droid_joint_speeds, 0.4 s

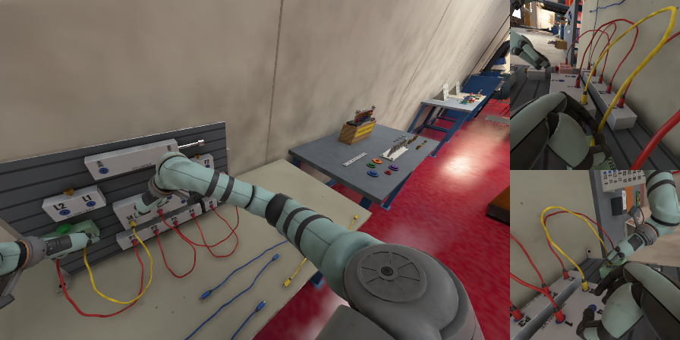R joints 59 29 -34 95 80 -90 -22, 567 -48 231, 57 -14 -81, 0 99 -17, 12, tips 14 22 91, 14 57 92, 6 37 63. L joints 50 42 -36 85 92 -61 -53, 603 139 162, 57 -3 -82, 0 100 -3, 1, tips 16 -28 90, 16 -46 91, 5 -37 56. Torso joints 290. Base. Head -38 31. Camera 105 -54 637, 64 -52 -57, -61 -79 5

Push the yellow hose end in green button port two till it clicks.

[0.00, 0.00, 0.00, -0.02, 0.00, 0.01, -0.01, 0.84, 0.000, 0.000, 0.000, 0.000, 0.000, 0.000, 0.000, 0.000, 0.000, 0.03, -0.03, 0.00, -0.09, 0.04, -0.01, -0.07, 1.00, 0.000, 0.000, 0.000, 0.000, 0.000, 0.000, 0.000, 0.000, -0.005, 0.000, 0.000, 0.000, 0.000, 0.00, 0.00]
